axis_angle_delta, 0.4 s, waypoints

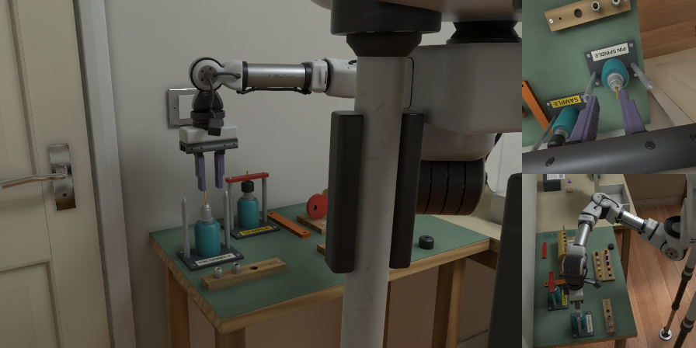R 601 295 162, 2 0 -100, -31 95 0, 28. Base. Camera -325 350 420, 95 -17 -25, -18 -98 -1

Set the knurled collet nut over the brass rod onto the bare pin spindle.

position: -2.1 -16.2 -0.8; rotation: 0.05 0.05 -1.00 4.8; gripper: 4.6
base: 0.0 0.0 0.0
